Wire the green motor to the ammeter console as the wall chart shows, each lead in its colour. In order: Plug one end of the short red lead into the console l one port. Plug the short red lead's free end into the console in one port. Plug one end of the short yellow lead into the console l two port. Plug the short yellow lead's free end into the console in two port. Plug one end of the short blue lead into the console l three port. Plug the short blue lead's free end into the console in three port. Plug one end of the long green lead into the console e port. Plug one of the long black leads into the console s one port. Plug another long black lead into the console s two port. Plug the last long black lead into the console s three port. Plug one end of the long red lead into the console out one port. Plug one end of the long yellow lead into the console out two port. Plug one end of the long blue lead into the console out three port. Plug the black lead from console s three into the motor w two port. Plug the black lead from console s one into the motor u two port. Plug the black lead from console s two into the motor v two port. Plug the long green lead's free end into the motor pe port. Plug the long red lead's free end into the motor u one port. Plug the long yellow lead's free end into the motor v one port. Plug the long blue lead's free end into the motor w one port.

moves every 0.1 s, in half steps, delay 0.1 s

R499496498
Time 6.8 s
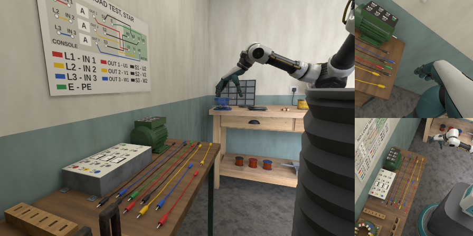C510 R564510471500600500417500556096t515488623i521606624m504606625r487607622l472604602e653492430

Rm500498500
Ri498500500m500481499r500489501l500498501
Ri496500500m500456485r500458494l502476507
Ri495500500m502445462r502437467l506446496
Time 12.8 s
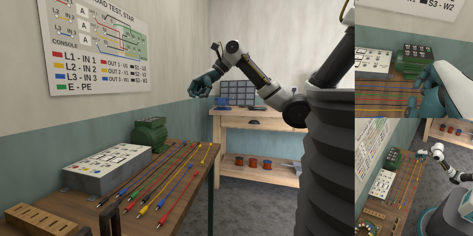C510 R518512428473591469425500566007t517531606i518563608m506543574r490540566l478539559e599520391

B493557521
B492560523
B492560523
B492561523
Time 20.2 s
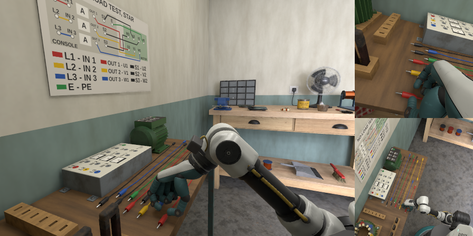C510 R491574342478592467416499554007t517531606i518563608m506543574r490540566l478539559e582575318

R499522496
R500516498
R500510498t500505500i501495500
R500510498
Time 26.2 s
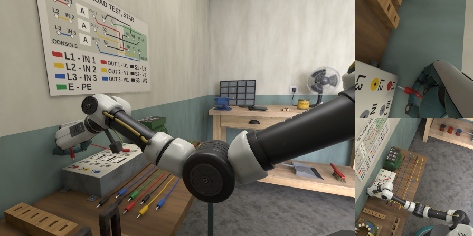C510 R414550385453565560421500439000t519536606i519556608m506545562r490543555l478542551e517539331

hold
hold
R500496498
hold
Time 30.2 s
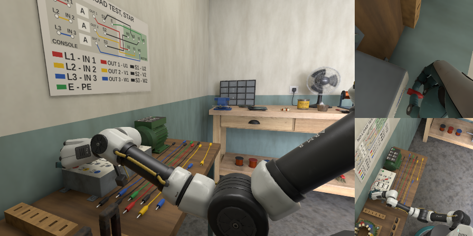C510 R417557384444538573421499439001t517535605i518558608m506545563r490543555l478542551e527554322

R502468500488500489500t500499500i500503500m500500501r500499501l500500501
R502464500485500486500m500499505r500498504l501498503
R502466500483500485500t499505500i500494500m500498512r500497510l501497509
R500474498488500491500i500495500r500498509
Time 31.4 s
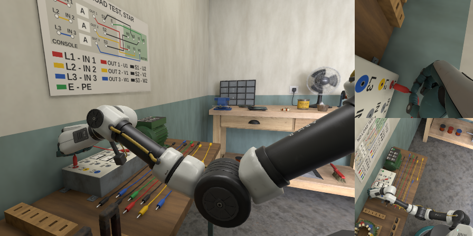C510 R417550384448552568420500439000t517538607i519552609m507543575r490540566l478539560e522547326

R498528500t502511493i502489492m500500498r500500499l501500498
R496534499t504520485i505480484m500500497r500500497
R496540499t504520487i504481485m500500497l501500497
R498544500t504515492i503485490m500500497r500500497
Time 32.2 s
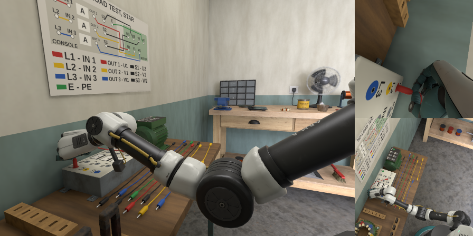C510 R416553384447551568420498440000t515541604i520550606m507543569r490540561l479540555e522548326

R504546499t504510496i502489494
Rt504510495i502488493
Rt504511495m500500499
Ri503487492l500500499
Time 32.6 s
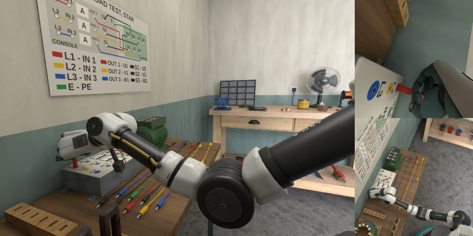C510 R416553384447551568420498440000t515542604i520551606m507544568r490541560l479540555e522548326

Rt505512494
Ri503486492
Rt505513493i503485491
R504540501t505511495i503488493
R502532500t504503499i501497498m500500502r500500502l501500502
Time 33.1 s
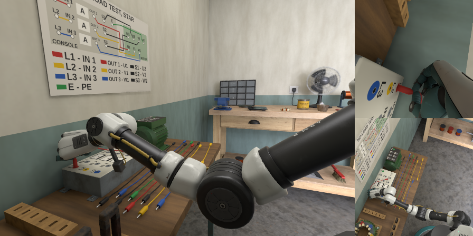C510 R416553384447551568420498440000t515542604i519551606m507544567r490541560l478540554e522548326

R503518497t503492504i499508501m499501504r500500504l501498503
R502504492t503489503i498512502l500499505
R505492487t504487505i498513502m500500502r500500503
R511482480t504490503i498508501m500500502r500500502
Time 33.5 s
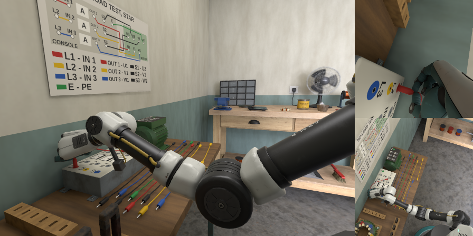C510 R416554384449553567420500440000t515537605i519557607m506545571r490541563l479538557e522548326

R519472474502502500500t501497500i500502500m500500502
R525472475500504500500t500501499m500500502r500499501
R528472488496512501500r500499501
R531478501493520502500i500499500m500499501
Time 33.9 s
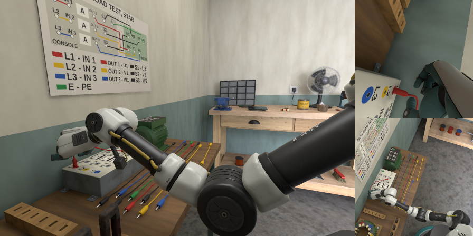C510 R419550380449553568420500440010t518529607i518564608m506544573r490541565l478539559e523550323

R534486511489528501500m500499501
R539492516487534501500
R540494520487536501500
R540498522487538501500
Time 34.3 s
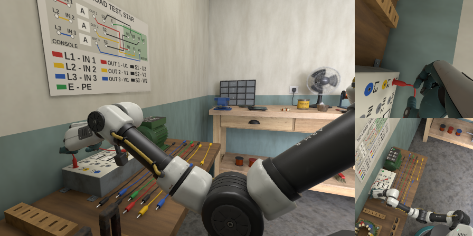C510 R426547382461557572410495456008t518530607i518563608m506543574r490540566l478539559e525552320

R535496523487538501500
R533496525487538501500
R531496524487538501500
R531498526487538501500
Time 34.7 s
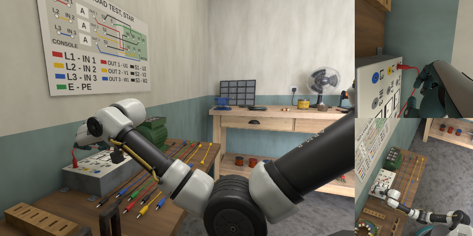C510 R434548388480564574402491482008t518530607i518563608m506543574r490540566l478539559e525553319

R528496528487536501500
R526496529487536501500
R524496529487538501500
R520496528487538501500
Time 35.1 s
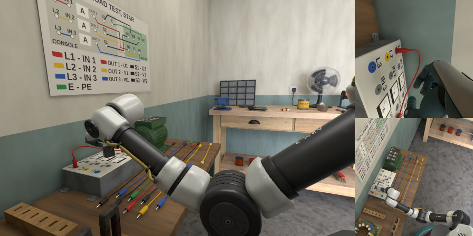C510 R441548394499571570401490509008t518530607i518563608m506543574r490540566l478539559e523551321

R519496530487538501500
R517496531487538501500
R515496532487536501500
R512494534487536503500
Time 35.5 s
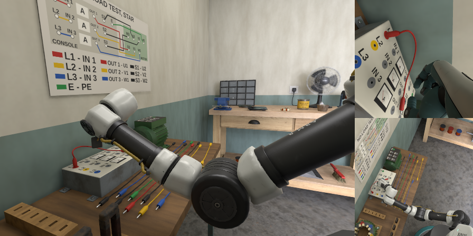C510 R445548400516577561407491536008t518530607i518563608m506543574r490540566l478539559e520546325

R512496534487536503500
R510496533487538501500
R506496534487536501500
R504494534487534501500
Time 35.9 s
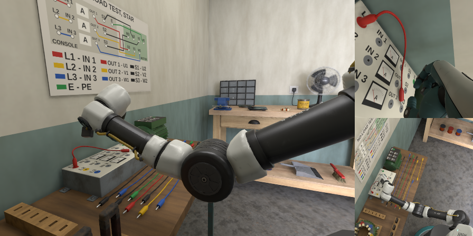C510 R448549407530583547420495559008t518530607i518563608m506543574r490540566l478539559e516537331

R503496528489528501500
R503494519494520500500
R502496509498512501500
R501494502
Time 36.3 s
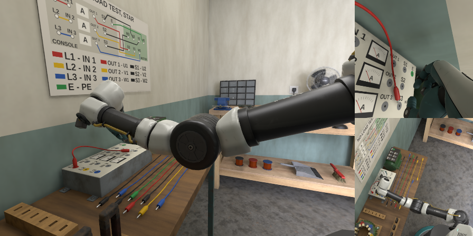C510 R449549413538586534434500575008t518530607i518563608m506543574r490540566l478539559e511524336

hold
R501496496500500500500
hold
R501496496
R502498499
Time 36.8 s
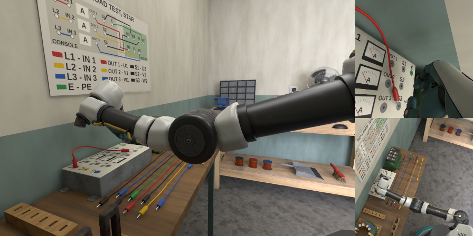C510 R449549413538587533435500576008t518530607i518563608m506543574r490540566l478539559e511523336

R502508499500502502500
R504524499497504503500
R504538499497504503500
R504544499497504503500
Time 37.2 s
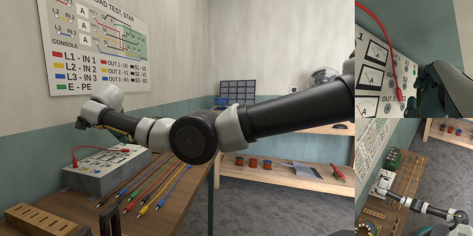C510 R449552414537588531437500577008t518530607i518563608m506543574r490540566l478539559e511523336

R504540499
R504530499
R502520499
R503516497t499505500i500495500
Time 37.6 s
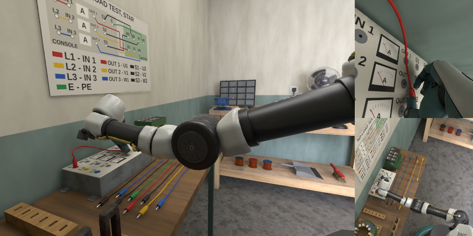C510 R449560414537588529438500578008t518530607i518563608m506543574r490540566l478539559e512526336

hold
R503508497t500504500i501495500
Ri501495500
Rt501497500i500499500
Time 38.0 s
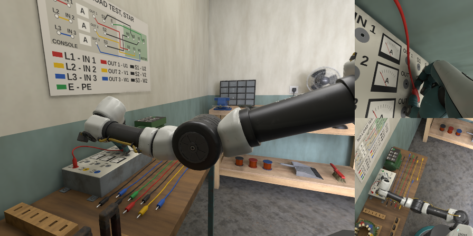C510 R449561414536588530438499578002t517534607i518560608m506543574r490540566l478539559e513526336

Rt501501498i500497498m500500499r500500499l501500499
Rt501505497i501494497m500500497r500500497l501500497
Rt502508496i502492497
R503502495t502511495i502490496m500500497r500500497
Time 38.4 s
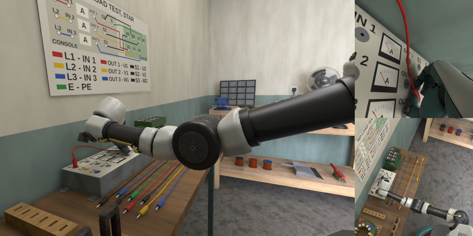C510 R449562414536588530438499578001t517535605i519557606m506543572r490540564l479539558e513526336

R503496495t502512494i502490495m500500497r500500497l501501497
R502486492498500500500t502513494i502488495m500500497
R502472490498500501500t502513494m500500497r500500497
R503462488494500509500t502512495i502489495m500500497r500500497l500500498
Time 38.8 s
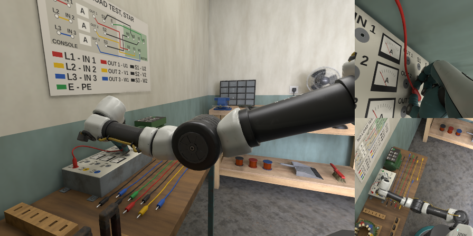C510 R449560414536589529438500578000t517536605i519556606m506543568r491540561l480540554e512526336

R502464482490500516500t501507497i501493497m500500497l500500498
R501470478485502521500t501505498i500495498m500500497r500501497l500500498
R498476473481502526500i499495497m500500497l500501499
R497480472478502530500t502506497i501495497m500501498r499501499l500501499
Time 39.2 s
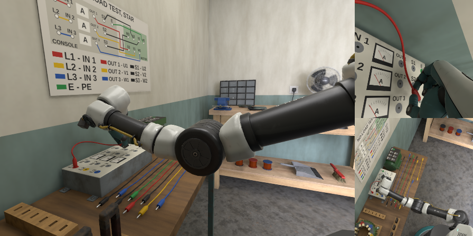C510 R449554410526594521439499579000t517535606i519556607m506543565r491540557l479540552e514529336

R495484472478502532500r499501499
R490484473478502532500
R488484472478502532500m500501499r500502499l500501499
R485486476476502529500
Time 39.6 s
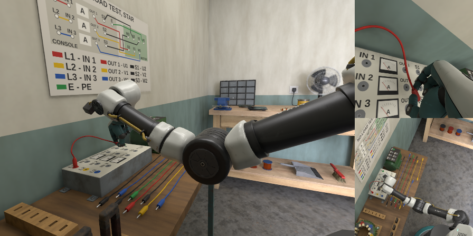C510 R446552404504600506440498580000t517535606i519556607m506544563r490541556l479541551e518534338

R483488477476502529500
R481492477478504532500
R479492478478504532500
R474492479478502532500
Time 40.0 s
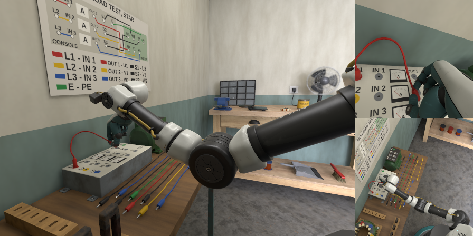C510 R441551399482598490442498582001t517535606i519556607m506545562r490543556l478542551e521538340

R472494481478502532500
R469498482478502532500
R467498484478502530500
R465498483478502530500
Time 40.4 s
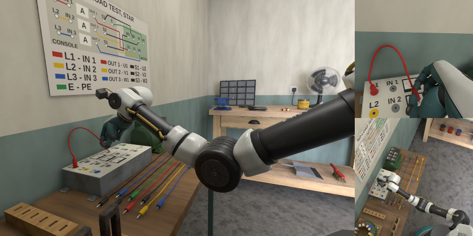C510 R434550395461589475444499583001t517535606i519556607m506545562r490543556l478542551e524541341

R463500485478504532500
R460504486480504532500
R460504486480502530500
R466502487484502525500
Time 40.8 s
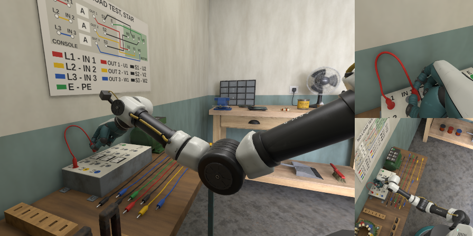C510 R425551393443574464446499584001t517535606i519556607m506545562r490543556l478542551e526542341

R475500492487502517500i501494497
R485500494494500509500
Ri501495497
R499496496500500502500
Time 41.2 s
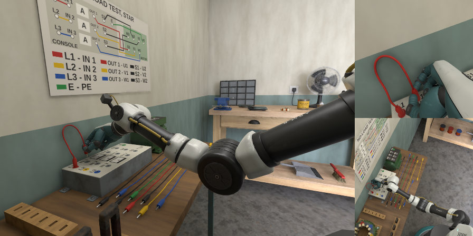C510 R420551391436565459446500584001t517535606i519556607m506545562r490543556l478542551e526542341

hold
R503496497
R502496499502500500500
R505500497504500501500
R507504496506500501500
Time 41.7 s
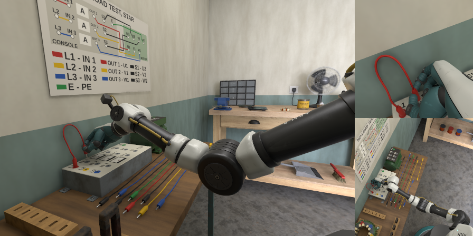C510 R420551391435564459446500584001t517535606i519557607m506545562r490543556l478542551e526542341

R508506494508500502500
R506508493507500504500
R503508497
R500506498
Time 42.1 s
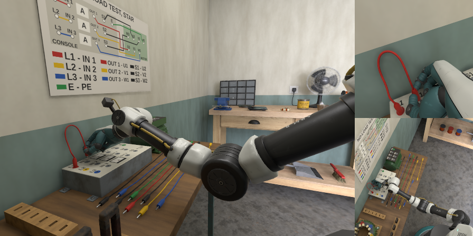C510 R421553391434565462446495584001t517535606i519557607m506545562r490543556l478542551e528545340

R498504500
R498504500
R498502500
R499502498502500499500
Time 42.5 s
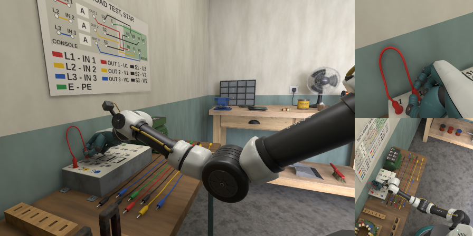C510 R421555391434565462446495584001t518535606i519557607m506545562r490543556l478542551e528545340

R504502499506502491500
R509502498510502484500t500507497i501493497
R507504498508500485500t501509496i502492496
R504508499504500493500t501510496i502490495
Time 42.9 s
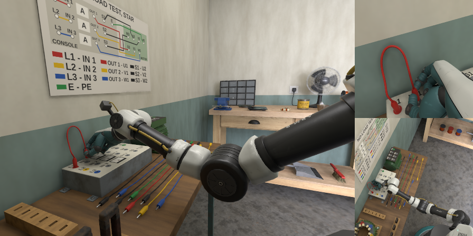C510 R421555391438570466447494584001t518535605i519557607m506545562r490543556l478542551e526544339

Rt501512495i502489494
Rt500513494i502487493
Rt500513493i502487492
hold
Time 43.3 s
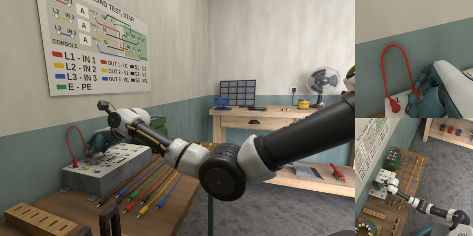C510 R421556392439572466447494584000t519536605i519557607m506545562r490543556l478542551e526544339

hold
R503500497
R501494496
R499486498495500503500
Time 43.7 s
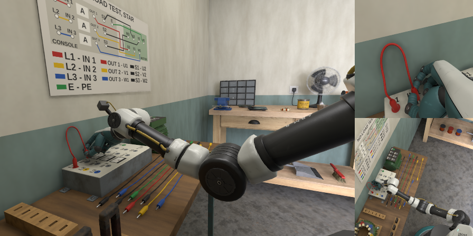C510 R422556391439572466447494584000t519536605i520556607m506545562r490543556l478542551e526544339

R497482497490500506500
R496482499487500509500t501508496i500490495
R497486497487500509500t501504499i499494498
R499492498490500506500i500494497
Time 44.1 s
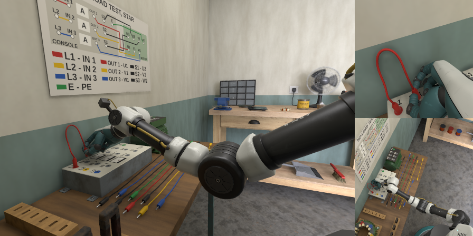C510 R420553391436567461447498585000t517536605i519556607m506545562r490543556l478542551e526543341

R499494498
hold
hold
hold
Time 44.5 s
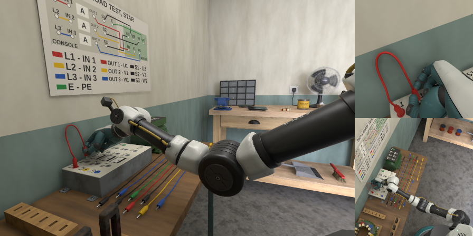C510 R420553391435564459447500585001t517535606i519556607m506545562r490543556l478542551e526543341

hold
hold
R501498494
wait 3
R505496495504498501500
R510498494506498501500
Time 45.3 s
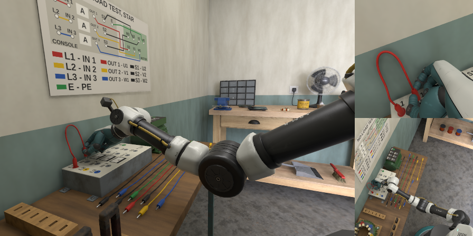C510 R420553391435564459447500585001t517535606i519556607m506545562r490543556l478542551e526543341

R507500496
R500504498502500500500
R496504499
R496504499
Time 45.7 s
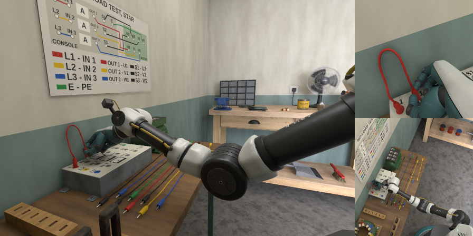C510 R421554391435565461446497584001t517535606i519556607m506545562r490543556l478542551e527544340

R498502500
R500500498502500499500
R506500500506500491500
R508500500510500484500
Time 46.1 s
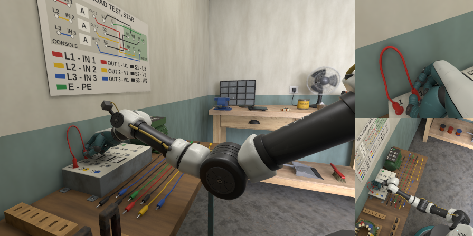C510 R420555391435565461446497584001t517535606i519556607m506545562r490543556l478542551e527544340

R508500500509502488500
R505502497
R505502497500500498500t501507497
R502500499t502508496i502492495
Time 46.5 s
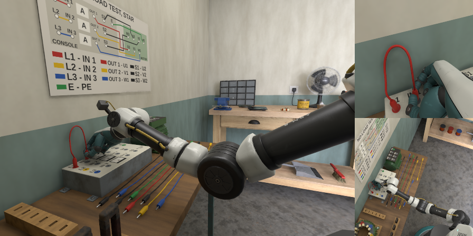C510 R421556391440572465446496584001t517535606i519557607m506545562r490543556l478542551e526543339

Rt502510495i502490494
Rt501511494i502489493
Rt501513494i502488493
R503500497t502520488i504482487m500500501l500500501
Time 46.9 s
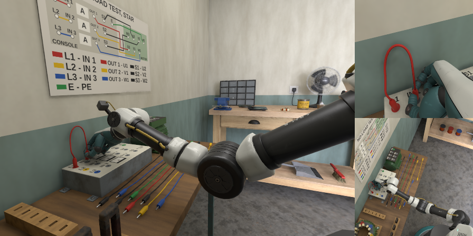C510 R421557392440572464446497584001t518535606i519557607m506545562r490543556l478542551e525543340

R503506497t503525483i505477482
R503512497i505477481
R503516497t503523484i505476481
R502514499t501512494i502487492
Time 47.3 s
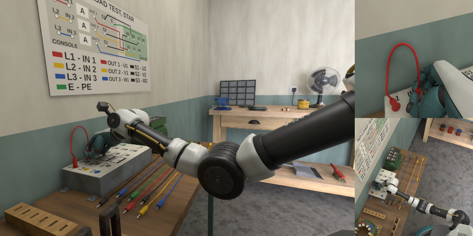C510 R421557391440572464446497584000t518539603i519555606m506545563r490543556l478542551e526543339

R502510500t500499501i500500501
R505498505t500494502i499509502m500500501r500500501
R505492503
R505484503
